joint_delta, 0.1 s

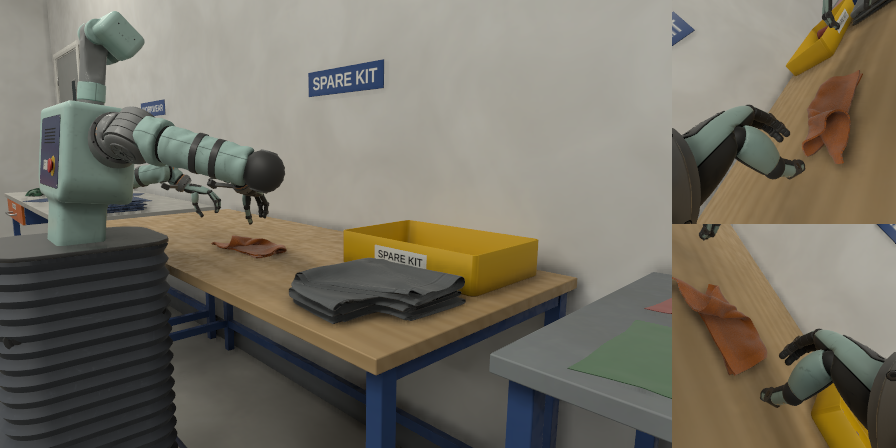R joints 57 61 -60 134 54 -80 87, 440 -109 137, 16 7 -99, 89 42 17, 47, tips 13 9 104, 18 69 105, 4 69 105. L joints 15 60 -17 131 64 -61 36, 436 209 121, 21 -17 -96, -81 52 -27, 39, tips 13 -15 104, 18 -66 105, 4 -67 105. Torso joints 250. Base. Camera -288 -1369 349, 63 76 -16, 77 -63 0

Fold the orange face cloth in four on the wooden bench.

R502501501501503498501499t500499500i500500500m500500500 L462493505470529612355501t500503500i500501500m500501500 T499 B500500500
